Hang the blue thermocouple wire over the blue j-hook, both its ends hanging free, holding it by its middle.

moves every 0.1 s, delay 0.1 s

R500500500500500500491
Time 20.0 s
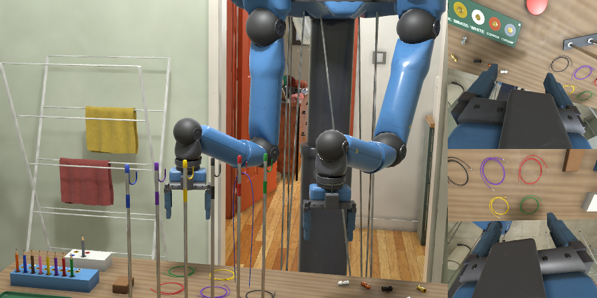C513 R474638665500600500400500503094e527605720 L562638625500600500400500503094e610596687

R501499499498499499500
R502497497496498498482
R503495495493495497500
R504492491488493495474
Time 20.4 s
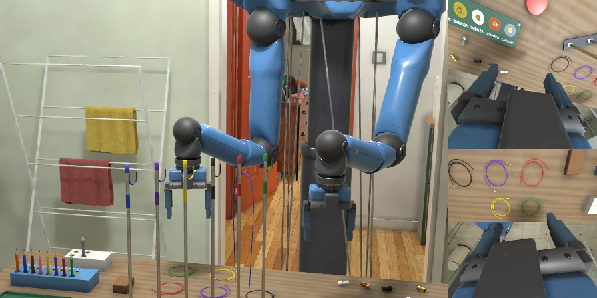C513 R475637664502600496400502500086e527605720 L562638625500600500400500503094e610596687

R506489488485492494500
R507485486485491494491
R508481483485491493500
R509478480485491493491
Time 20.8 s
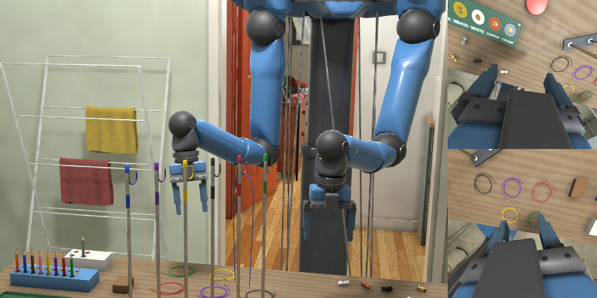C513 R477632658513596475401509486058e528605721 L562638625500600500400500503094e610596687

R510477479485491494500
R510476480485491493491
R509475480485491493500
R509475480485492493491
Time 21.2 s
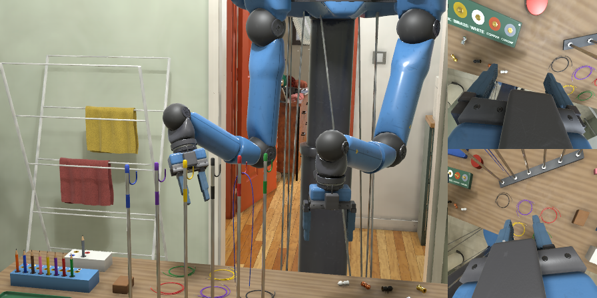C513 R482621649527586457406514469040e525604718 L562638625500600500400500503094e610596687

R510475480485492493500
R510475481485491494491
R511475481485491494500
R511475480485491493500
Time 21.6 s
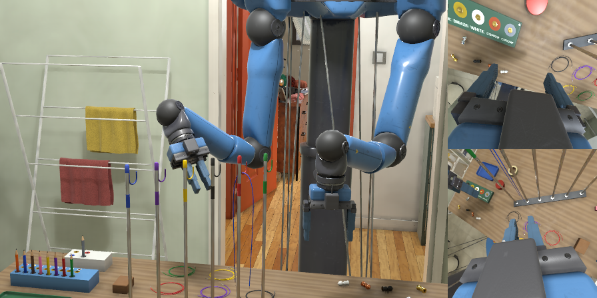C513 R486610640541572443412514454022e521604716 L562638625500600500400500503094e610596687

R512476480485491493500
R512476480485491493500
R513479481485491493500
R512482484485492493500
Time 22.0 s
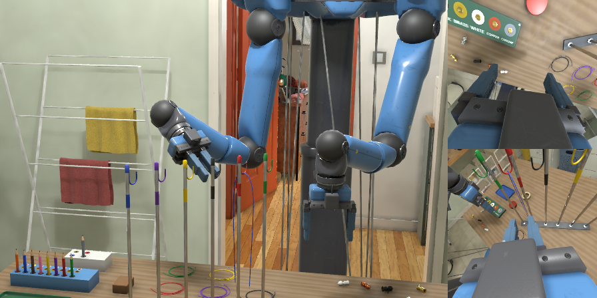C513 R491600631556553436421510439022e517604712 L562638625500600500400500503094e610596687

R511485487485492493500
R510489490485491494500
R507492493487493495500
R504495496491495496500
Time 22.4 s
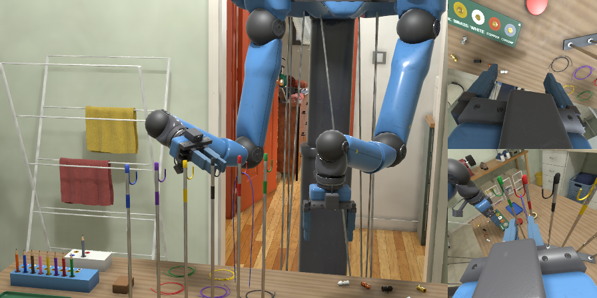C513 R496594626569532435430503428022e515603711 L562638625500600500400500503094e610596687

R503497498495497498500
hold
hold
R500500500
R502501497
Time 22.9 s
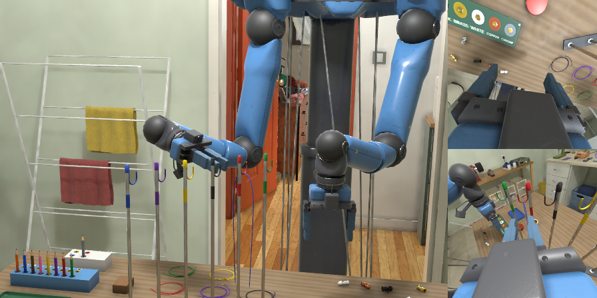C513 R497593625572526435433500426022e514603710 L562638625500600500400500503094e610596687

R505502494
R509503489
R513504484
R514505482
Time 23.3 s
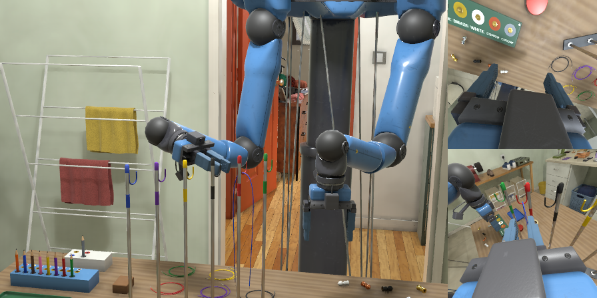C513 R499594622572526435433500426022e515603710 L561638625500600500400500503094e610596687

R514505484
R512504488
R509503491500500500478
R505502494
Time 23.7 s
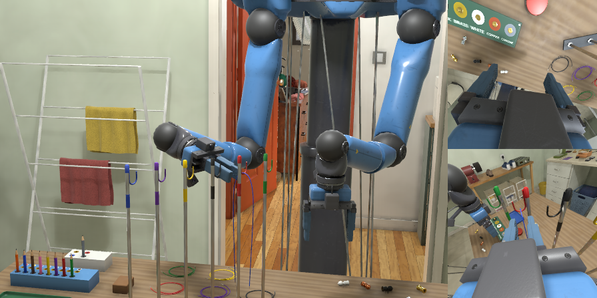C513 R505596615572526435433500426022e516603708 L562638625500600500400500503094e610596687

R504501497
hold
hold
hold
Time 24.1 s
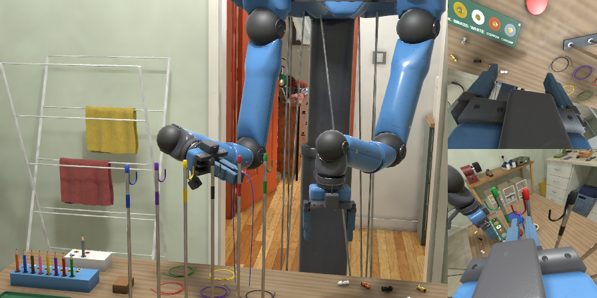C513 R507597613572526435433500426006e516603708 L561638625500600500400500503094e610596687

hold
hold
hold
hold
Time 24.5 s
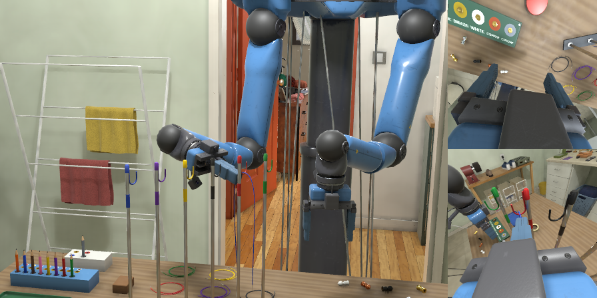C513 R507597613572526435433500426000e516603708 L562638625500600500400500503094e610596687

R500499500
hold
hold
R500497500
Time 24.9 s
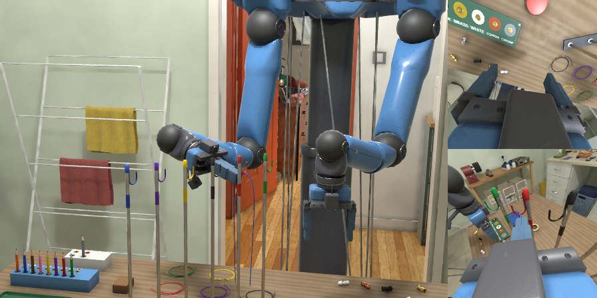C513 R507597613572526435433500426000e516603708 L562638625500600500400500503094e610596687

R500492500
R500486501
R501481501
R501482501
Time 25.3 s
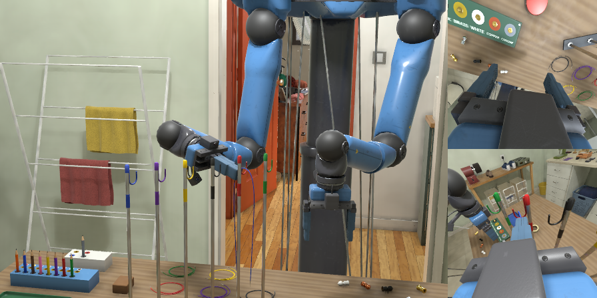C513 R507593613572526435433500426000e516603708 L562638625500600500400500503094e610596687

R501487501
R500493500
hold
R500499500500500499500
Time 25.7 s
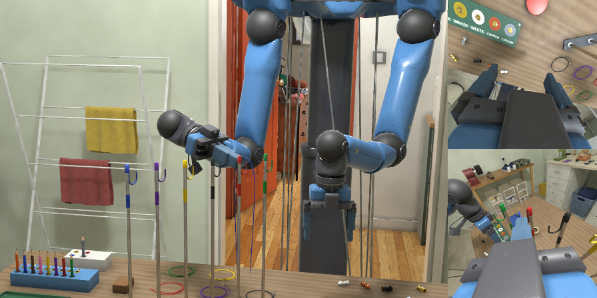C513 R507588614572526435433500426000e515603706 L562638625500600500400500503094e610596687

hold
hold
hold
hold
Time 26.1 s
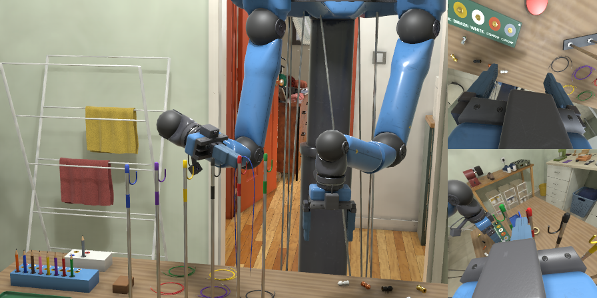C513 R507587613572526435433500426000e514603706 L562638625500600500400500503094e610596687

R502500503
R504500508
R504499514
R503499520
R499499521
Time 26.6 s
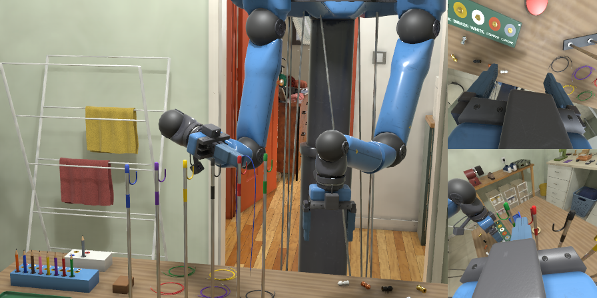C513 R508587617572526435433500426000e516603709 L561638625500600500400500503094e610596687

R492499518
R485500511
R478500504
R470500497
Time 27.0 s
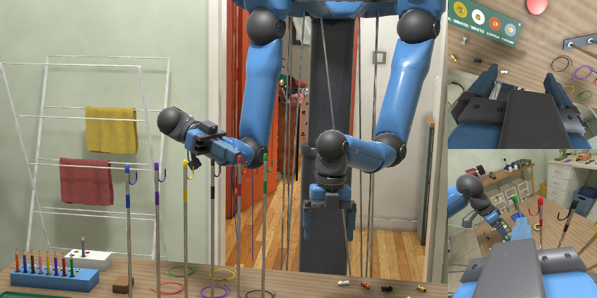C513 R505587624572526435433500426000e517604711 L562638625500600500400500503094e610596687

R463500492500501500500
R458500488
R456500485500502500500
R456500483500503501500
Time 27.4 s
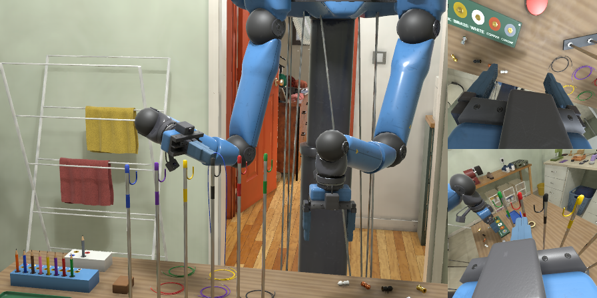C513 R489587621571525435432500426000e507601705 L562638625500600500400500503094e610596687

R456500482500503501500
R457499481500503500500
R458499480501503500500
R460500478
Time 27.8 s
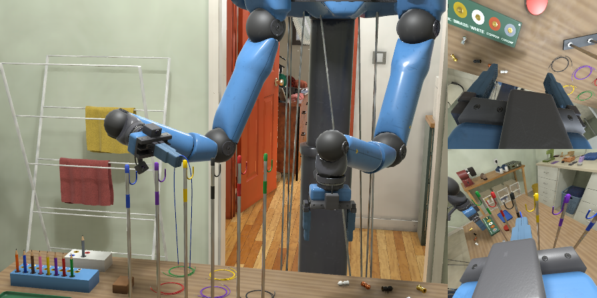C513 R470587614569525432430500429000e493594697 L562638625500600500400500503094e610596687

R464500477500502501500
R471500476
R478500475
R485500474
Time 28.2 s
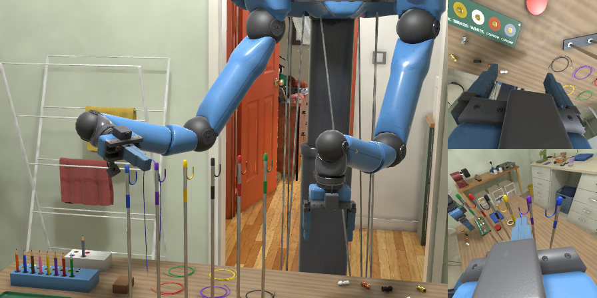C513 R454587604568525431428500430000e480584688 L561638625500600500400500503094e610596687

R490501475
R493503480
R494505485
R496510491
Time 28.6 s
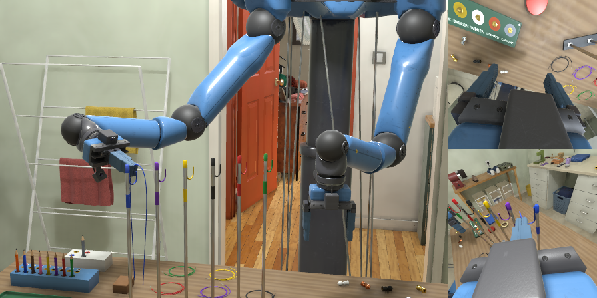C513 R448588593567526431428500430000e473575681 L562638625500600500400500503094e610596687

R497515495
R499516499
R500514500
R500510500
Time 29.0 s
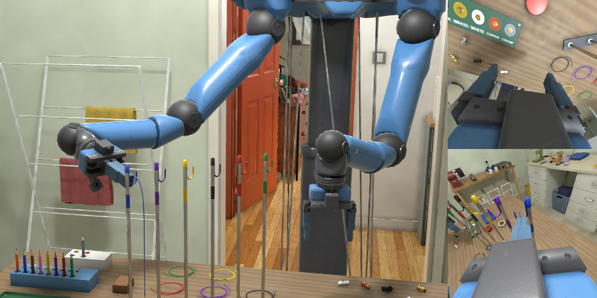C513 R447594591567526431428500430000e471572679 L561638625500600500400500503094e610596687

R500505500
R500502500
hold
hold
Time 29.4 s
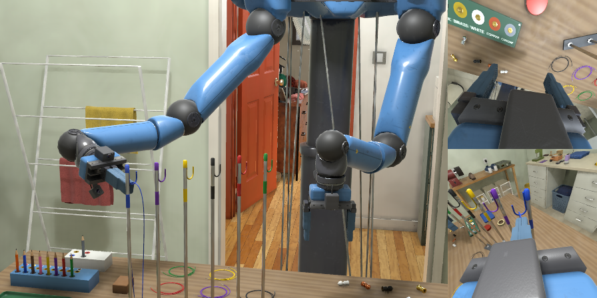C513 R447597591567526430428500431000e471572679 L562638625500600500400500503094e610596687

hold
hold
hold
hold
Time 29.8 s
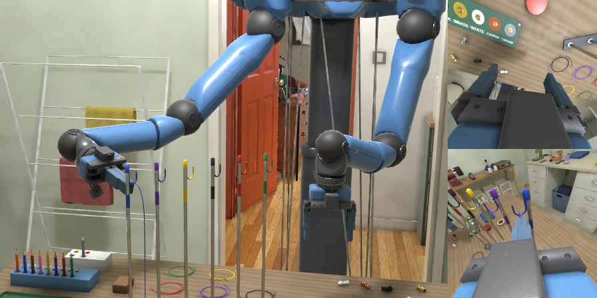C513 R447597591567526430428500431000e471572679 L561638625500600500400500503094e610596687

hold
hold
hold
hold
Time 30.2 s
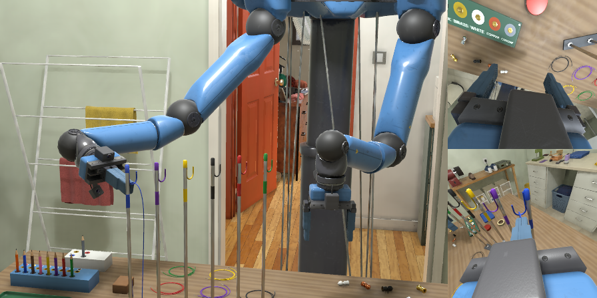C513 R447597591567526430428500431000e471572679 L562638625500600500400500503094e610596687

hold
hold
R500500500500500500522
hold
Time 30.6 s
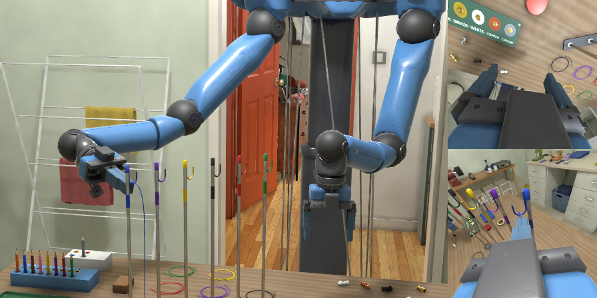C513 R447597591567526430428500431000e471572679 L562638625500600500400500503094e610596687

hold
hold
hold
hold
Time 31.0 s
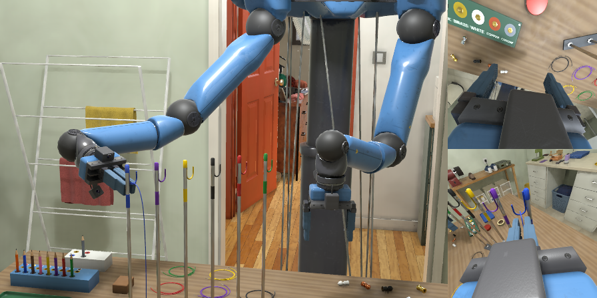C513 R447597591567526430428500431017e471572679 L562638625500600500400500503094e610596687

R499499502
R497498504
R495497507
R491496511
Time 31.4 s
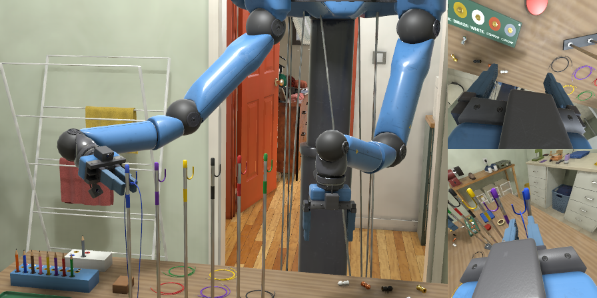C513 R446597591567526430428500431022e471572679 L562638625500600500400500503094e610596687

R488494517
R486492524
R488492527
R490493527
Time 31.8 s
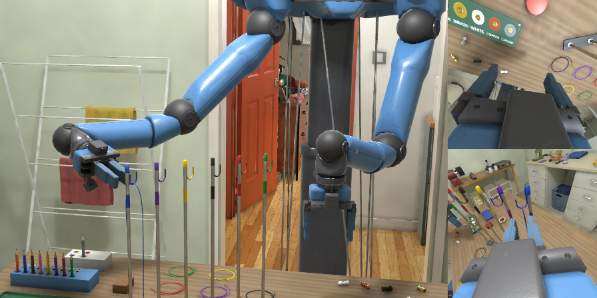C513 R441594599567526430428500431022e469572683 L561638625500600500400500503094e610596687

R494494523
R497496515
R498498507
R500499502
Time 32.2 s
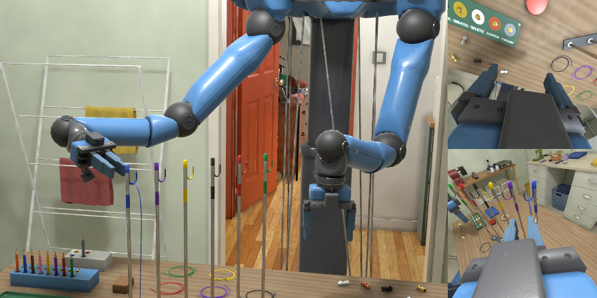C513 R438592608567526430428500431022e469575688 L561638625500600500400500503094e610596687

hold
hold
R500500501
hold
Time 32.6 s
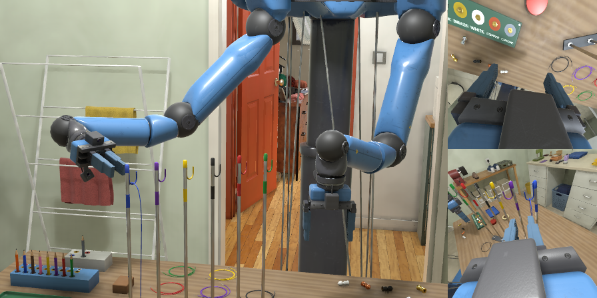C513 R438592609567526430428500431022e469575688 L562638625500600500400500503094e610596687

hold
hold
R500499501
hold
hold
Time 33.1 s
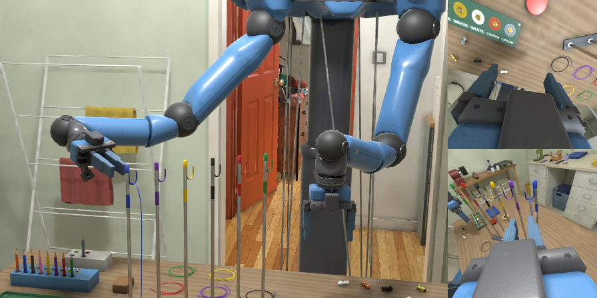C513 R438592609567526430428500431022e469575688 L561638625500600500400500503094e610596687

R500500500
hold
hold
hold
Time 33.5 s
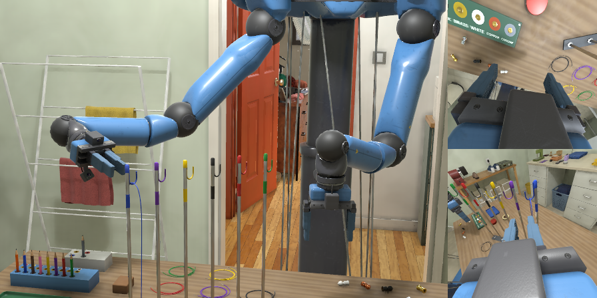C513 R438592609567526430428500431022e468575688 L562638625500600500400500503094e610596687

hold
hold
hold
hold
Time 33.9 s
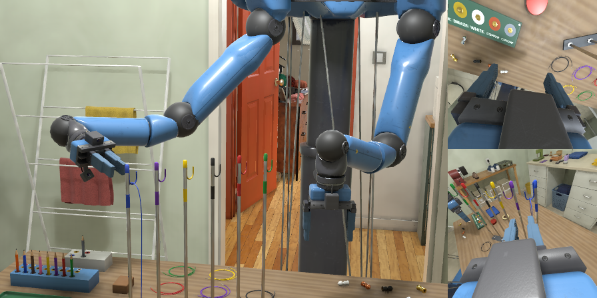C513 R438592609567526430428500431022e468575688 L561638625500600500400500503094e610596687

done
